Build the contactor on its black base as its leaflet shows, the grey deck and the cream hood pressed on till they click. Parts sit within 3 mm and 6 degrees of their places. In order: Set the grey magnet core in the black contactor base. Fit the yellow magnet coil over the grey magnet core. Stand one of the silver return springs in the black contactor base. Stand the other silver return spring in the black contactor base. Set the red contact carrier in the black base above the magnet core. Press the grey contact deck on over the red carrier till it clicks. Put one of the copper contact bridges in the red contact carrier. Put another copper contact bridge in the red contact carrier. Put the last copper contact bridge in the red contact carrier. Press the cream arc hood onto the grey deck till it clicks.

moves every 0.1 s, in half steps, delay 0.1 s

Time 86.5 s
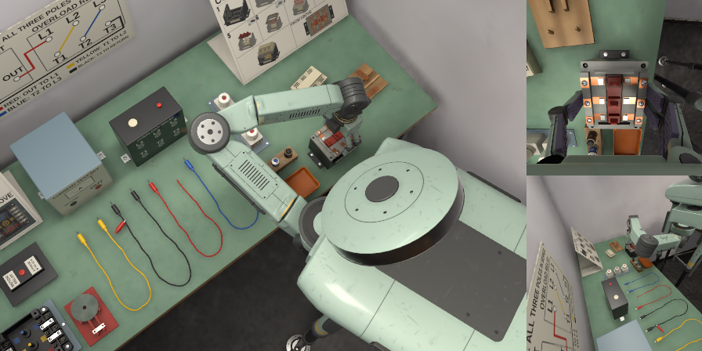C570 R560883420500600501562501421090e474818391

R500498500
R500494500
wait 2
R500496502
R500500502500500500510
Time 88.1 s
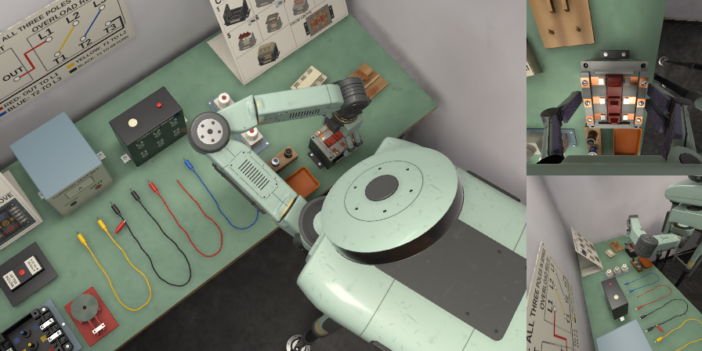C570 R560882420500600501562501421100e474817391

R525460565498490500500
R534478595498486500500
R540492610500484500500
R545500617500482500500
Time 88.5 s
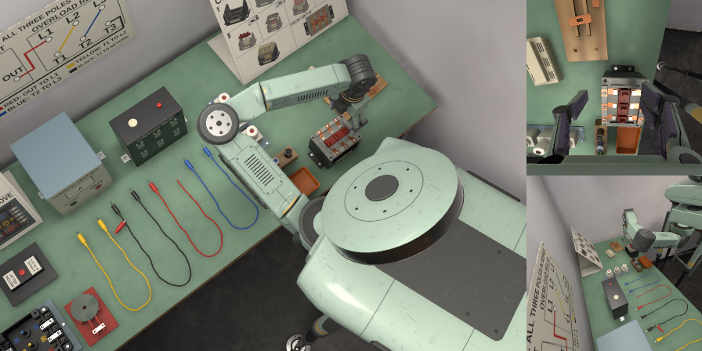C570 R564873432500600500566500425079e481813397

R542502611502482500500
R534510595502486500500
R528520576502488500500
R519538554502492500500
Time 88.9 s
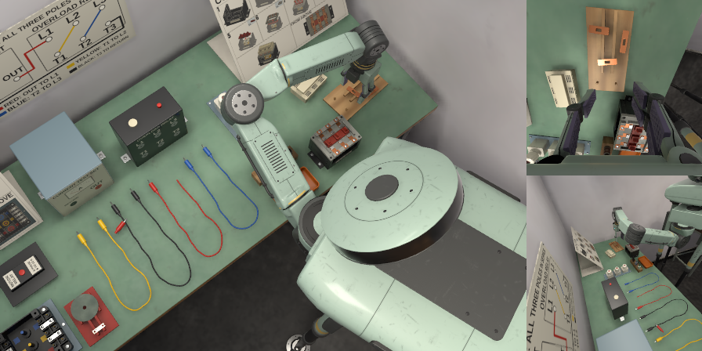C570 R572873455500600499574500433060e494814409

R512552537502494500500
R507552517
R503542507
R502530500
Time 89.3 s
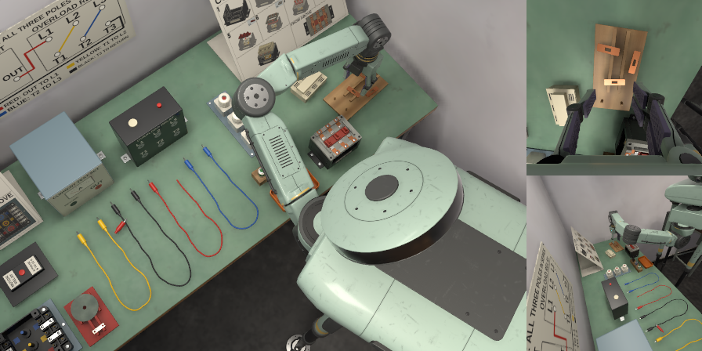C570 R575882463500600499577500437060e500819414

R500522500
R500512500
hold
hold
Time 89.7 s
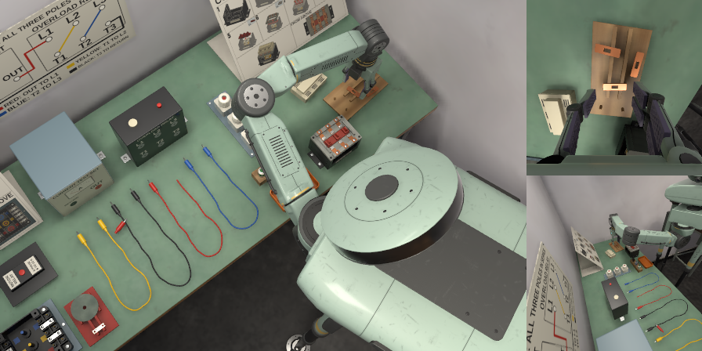C570 R575887463500600500577500437060e499821414

hold
hold
R500520500
R500540500
R502544498
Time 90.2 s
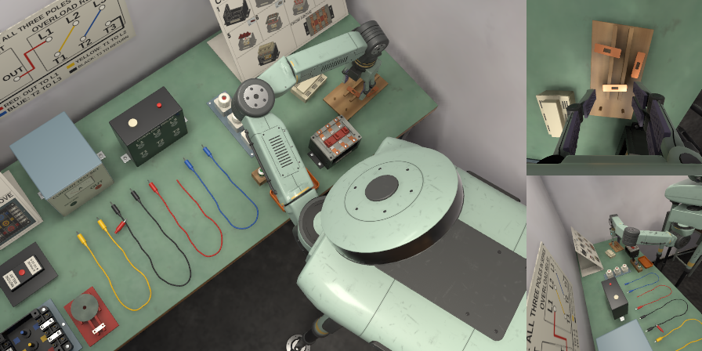C570 R575890463500600500577500437060e499822414

R502532498500500500480
R500516500
hold
hold
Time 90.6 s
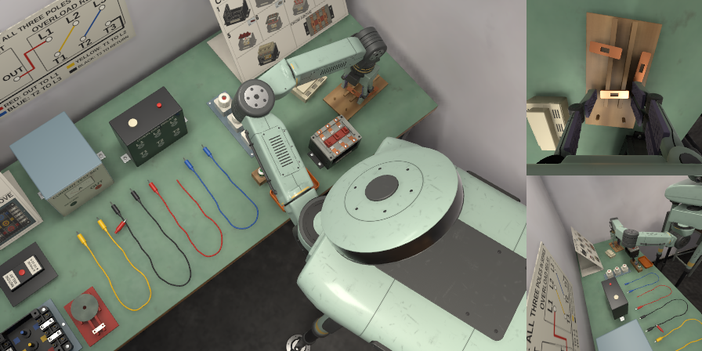C570 R575895463500600500577500437053e499825415

R500500500
hold
hold
R500500500500500500493
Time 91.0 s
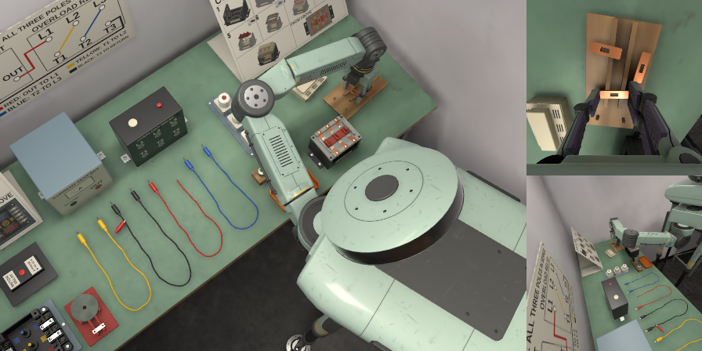C570 R575895463500600500577500437046e499825415

R500500500500500500504
hold
hold
R500474500
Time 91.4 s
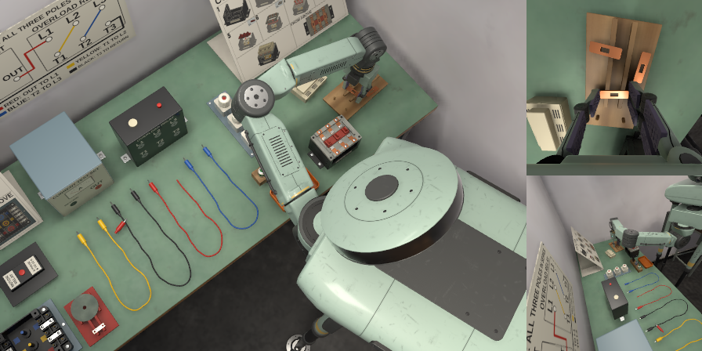C570 R575895463500600500577500437045e499825415

R500446498
R499418496
R496412489500500500500e494462485
R487416467500504500500e480464476
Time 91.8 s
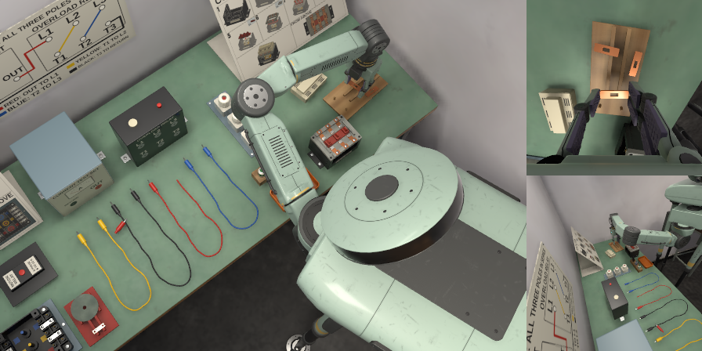C570 R575884462500600500577500437045e499820414

R476432439500508500500
R463456408500514500500
R454474389498518500500
R452484380498518502500
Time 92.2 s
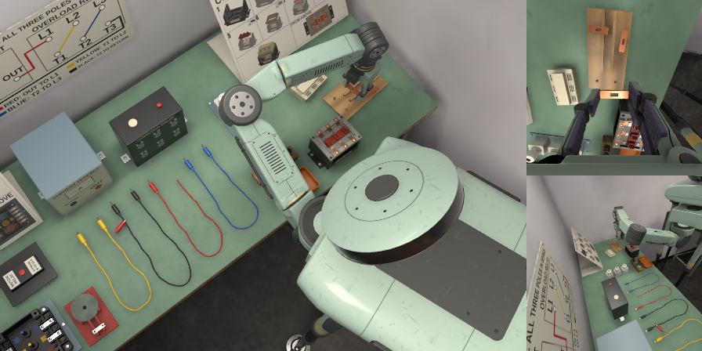C570 R570871448500600502573501431045e492813407

R453486382496518501500
R461492398496516501500
R467498419496512501500
R477510443498508500500
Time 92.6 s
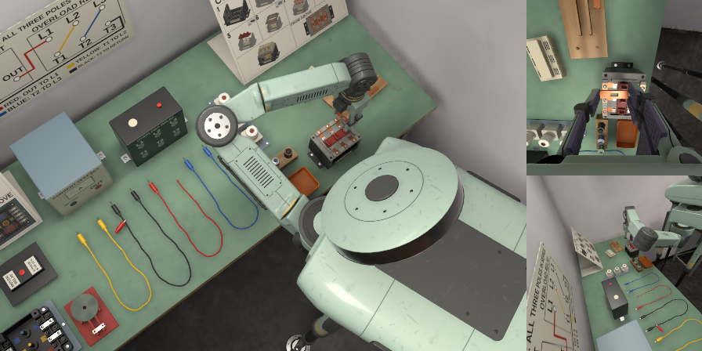C570 R561869426500600501564501423045e478811393

R486520463498506500500
R493524481e489518496
R497520493e495516503
hold
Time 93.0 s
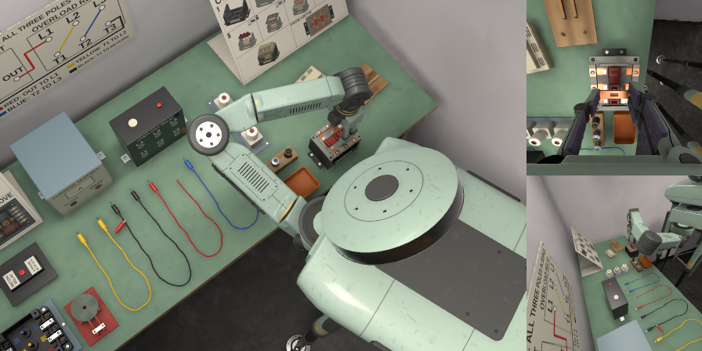C570 R559872419500600500561500421045e474813389

R500504500
hold
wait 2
R500510500500500502500
R500522500497500504500
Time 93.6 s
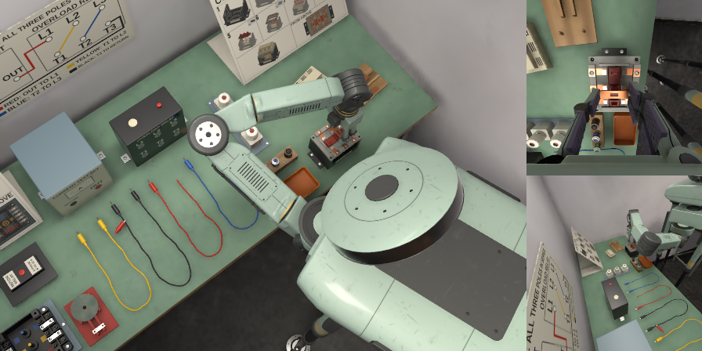C570 R559873419500600500561500421045e474814389

R502526500
R502520500
hold
R500504500
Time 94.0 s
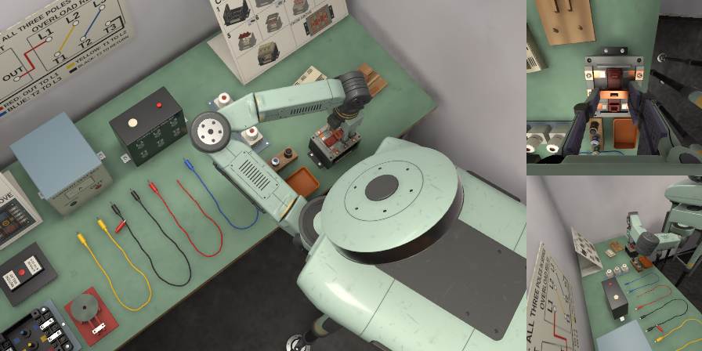C570 R559878419498600499561500421045e474815391

hold
hold
R500500500500500500510
R500500500500500500507
hold
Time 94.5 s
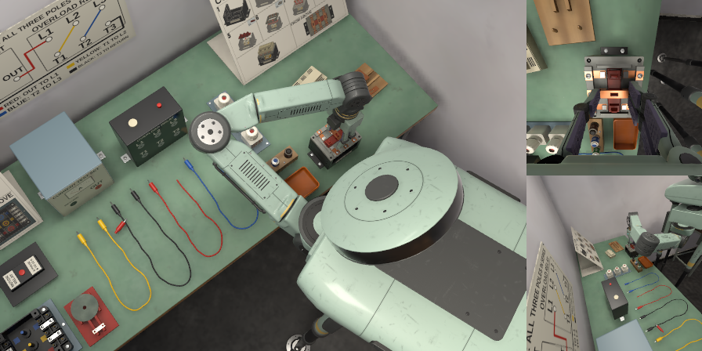C570 R559878420498600499561500421049e474815391

hold
hold
hold
R507480509500490500500
R517464521500478500508e518484513
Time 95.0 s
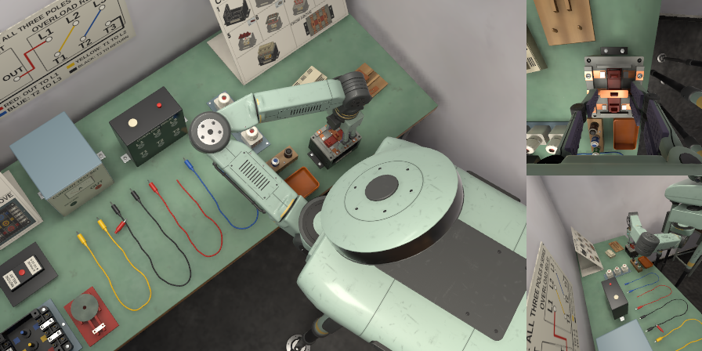C570 R559878419498600499562500421053e474815391

R530470540502458500500e530500536
R539490555502444500500e541502546
R546500565500434500500e551490545
R548500565500434500500e551500547
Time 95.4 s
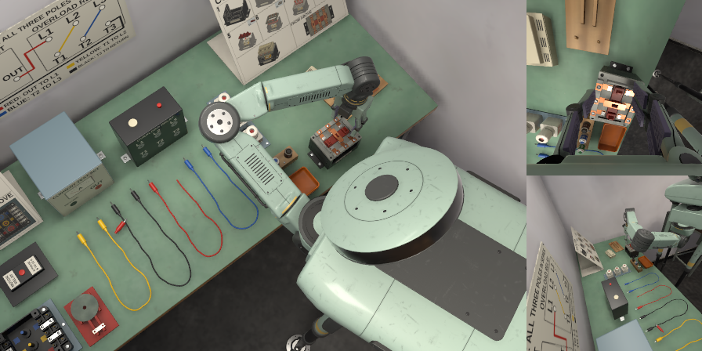C570 R565873429499600499583500444061e480814397

R548500563502432500500e550512549
R546502563502434500500e549506543
R546502565502434500500e553492535
R548498565504434501500e556484530
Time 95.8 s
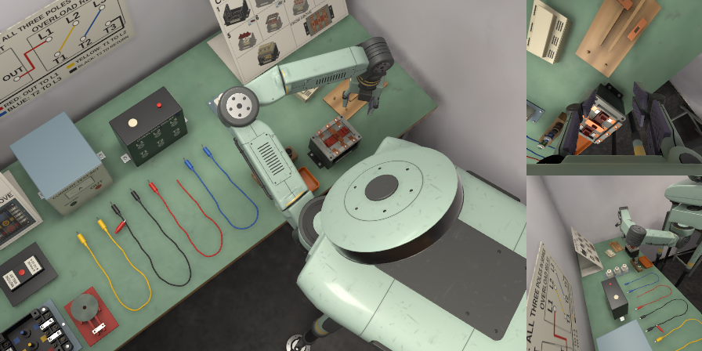C570 R575873442499600498599501489061e491815406

R548498563504434499500e556488528
R546500563504434499500e553516535
R544510562502434498500e552526537
R543522558502440500500e553520532
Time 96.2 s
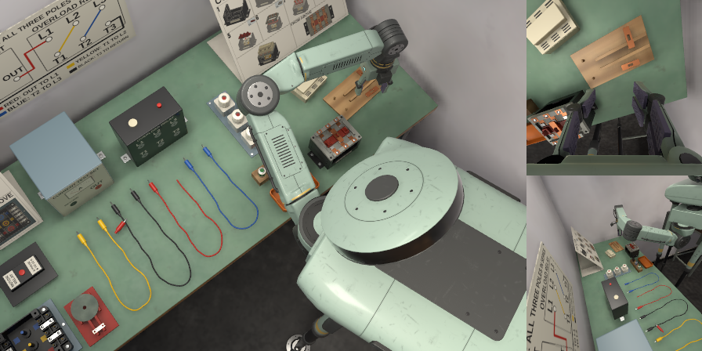C570 R584873455500600499594501535061e502814413

R535540547502452500500e543518524
R523554530502468500500
R511560516502482498500
R503552507
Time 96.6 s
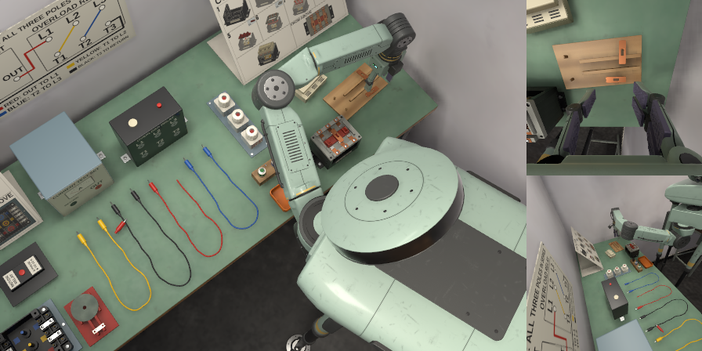C570 R590882463499600499578501562061e511819419

R500538500
R500524500
R500512500
hold
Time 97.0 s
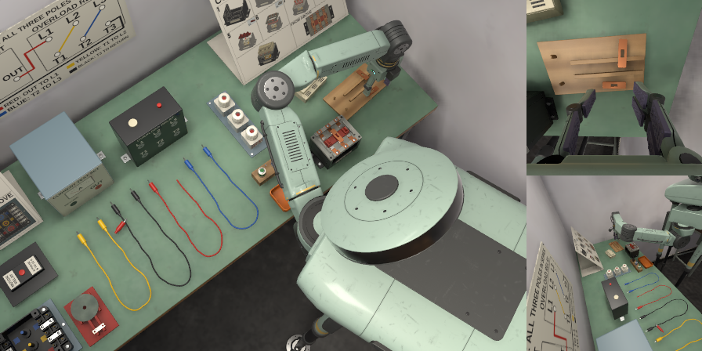C570 R590889464500600500578500563061e511822420

hold
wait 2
R500520500
R498540500
R498546500
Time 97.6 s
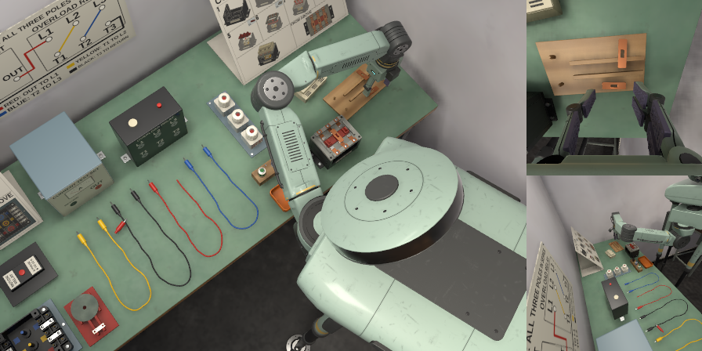C570 R590890464500600501578500563061e511823420

R498530500500500500480
R500516500
R500508500
hold
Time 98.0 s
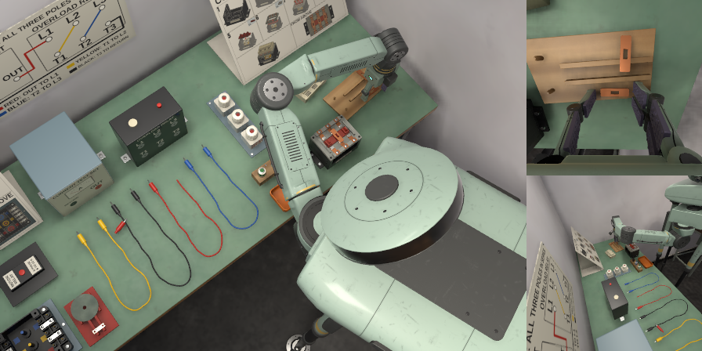C570 R590897464500600500578500563057e511826421

hold
hold
hold
R500502500500500500493
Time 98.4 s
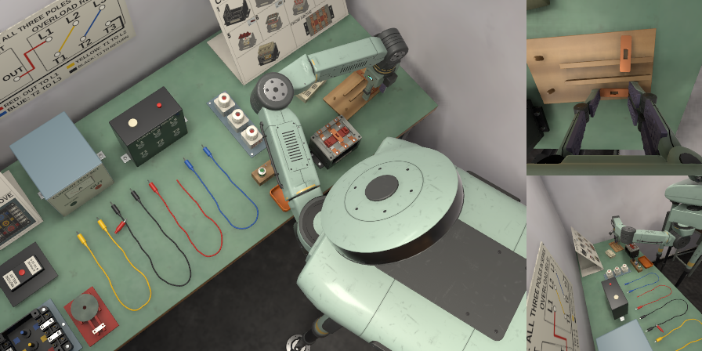C570 R590897464500600500578500563046e511826421

R500502500500500500504
hold
hold
R500476500
R500448500
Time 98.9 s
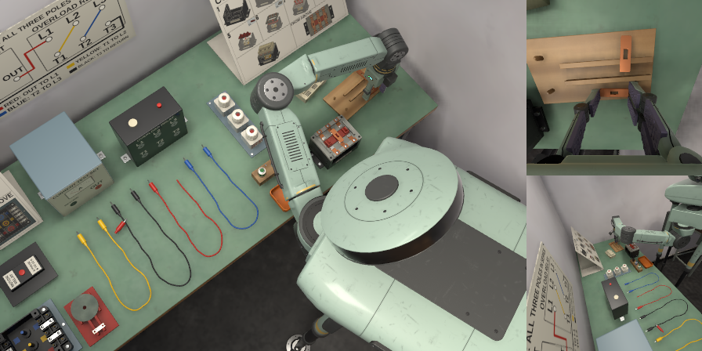C570 R590897464500600500578500563046e511826421

R500418500500502500500
R497406495500506500500
R483412479500520500500
R468424460500536500500
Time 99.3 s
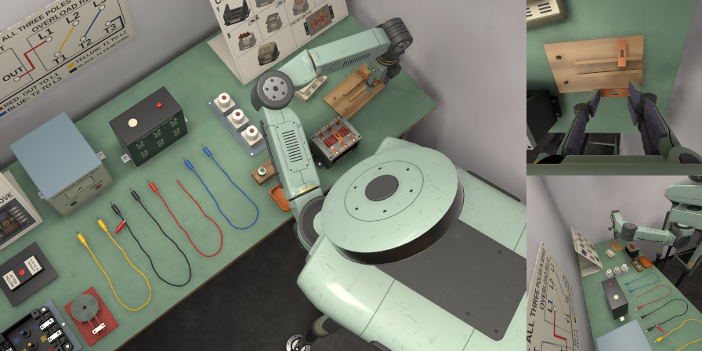C570 R590883463500600500579500561046e511819419

R455450444500550502500
R450474437498560502500
R445490430498564502500
R443494429498566500500e433518466
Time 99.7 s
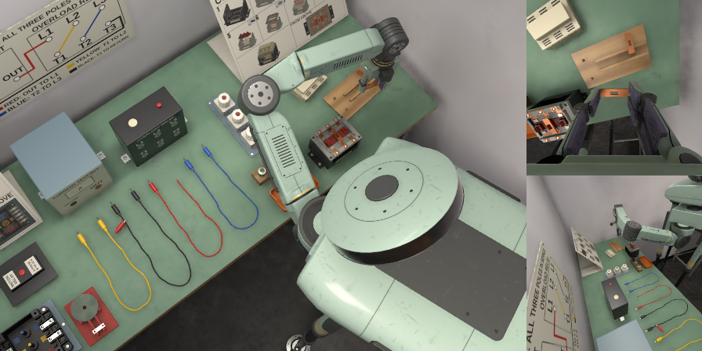C570 R582871453500600501594500534046e501814413

R443494427498566500500
R443494429498566502500
R445494430498566502500
R445494430498566502500
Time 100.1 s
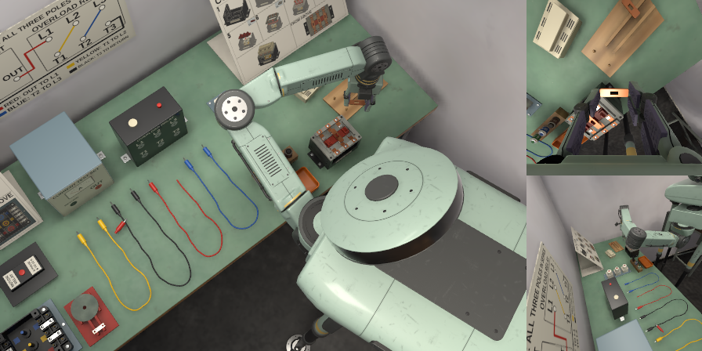C570 R571870439500600501599500488046e487817405

R445494430498566500500
R445494430498566502500
R448496434498562502500e447508444
R453502441498554502500e455504446
